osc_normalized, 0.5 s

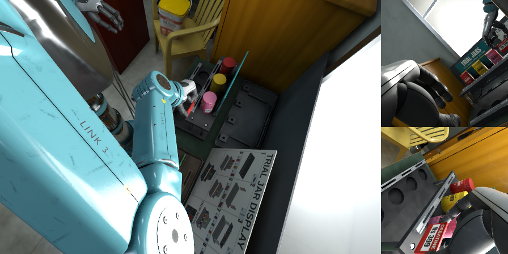R 281 -286 1063, 14 -31 -94, 91 42 0, 32, tips 15 14 124, 16 79 125, 6 43 67. L 246 141 1079, 42 -51 -74, -48 57 -67, 22, tips 15 -28 125, 21 -65 125, 4 -65 126. Base. Camera 85 -481 1578, 27 24 -93, 79 -61 7

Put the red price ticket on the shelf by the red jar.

[0.584, 0.388, 0.036, 0.000, 0.000, 0.000, 0.63, 0.000, 0.000, 0.000, 0.000, 0.000, 0.000, 0.000, 0.000, 0.000, 0.000, 0.000, 0.000, 0.000, 0.000, 0.000, 0.55, 0.000, 0.000, 0.000, 0.000, 0.000, 0.000, 0.000, 0.000, 0.000, 0.000, 0.000, 0.000]
